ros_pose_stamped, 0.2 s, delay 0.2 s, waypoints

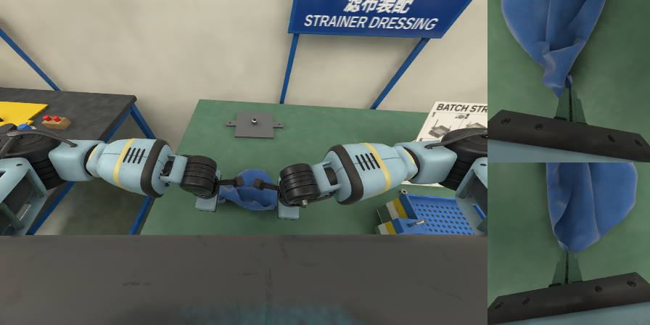R 348 -121 51, 15 -1 -99, 98 -10 15, 2. L 370 95 52, 15 -2 -99, -98 9 -15, 2. Base. Head 0 54. Camera 151 0 568, 58 0 -81, 0 -100 0
right_pose: {position: {x: 0.3477, y: -0.1215, z: 0.0512}, orientation: {x: 0.739, y: 0.670, z: 0.051, w: 0.055}}
right_gripper: {position: 0.0020}
left_pose: {position: {x: 0.3701, y: 0.0949, z: 0.0516}, orientation: {x: -0.673, y: 0.736, z: -0.057, w: 0.051}}
left_gripper: {position: 0.0021}
base: {forward: 0.0000, left: 0.0000, turn_left: 0.000}
head: {pan: -0.001, tilt: 0.951}

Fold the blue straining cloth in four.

right_pose: {position: {x: 0.3453, y: -0.1214, z: 0.0475}, orientation: {x: 0.739, y: 0.670, z: 0.051, w: 0.055}}
right_gripper: {position: 0.0030}
left_pose: {position: {x: 0.3673, y: 0.0963, z: 0.0494}, orientation: {x: -0.673, y: 0.736, z: -0.056, w: 0.050}}
left_gripper: {position: 0.0025}
base: {forward: 0.0003, left: 0.0000, turn_left: 0.001}
head: {pan: -0.003, tilt: 0.950}
